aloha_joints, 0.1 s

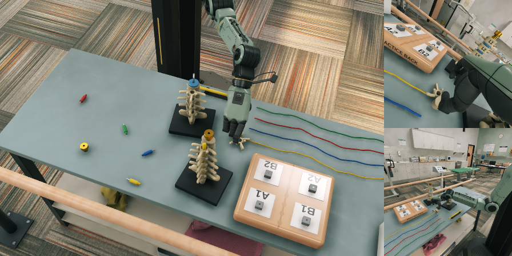R joints 38 9 95 -22 -62 34, 519 -410 58, 12 -14 -98, 36 -91 18, 28, tips 22 23 130, 22 89 131, 8 53 89, -13 48 79. Torso joints 676. Base. Camera 867 -1078 1097, -38 46 -81, 77 64 1
[0.663, 0.159, 1.656, -0.382, -1.076, 0.597, 0.24, 0.022, 0.023, 0.130, 0.022, 0.089, 0.131, 0.008, 0.053, 0.089, -0.013, 0.048, 0.079, 0.676, 0.000, 0.000, 0.000]

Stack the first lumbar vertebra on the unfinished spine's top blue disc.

[0.719, 0.168, 1.663, -0.225, -1.078, 0.370, 0.21, 0.022, 0.025, 0.129, 0.022, 0.087, 0.131, 0.007, 0.052, 0.089, -0.013, 0.048, 0.078, 0.676, 0.000, 0.000, 0.000]
